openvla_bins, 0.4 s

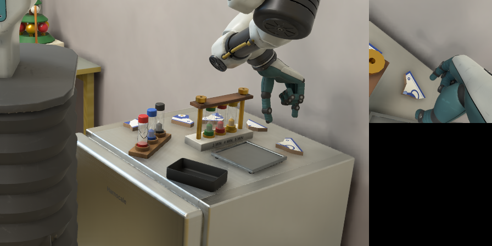R 224 -20 1353, 8 98 18, 85 -16 50, 40, tips 15 9 125, 15 85 126, 6 44 74, -10 41 67, -22 39 60. Base. Camera 1251, 5 -94 -34

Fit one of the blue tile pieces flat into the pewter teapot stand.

145 153 137 150 138 149 106 128 128 128 128 128 128 128 128 128 128 128 128 128 128 128 128 128 128
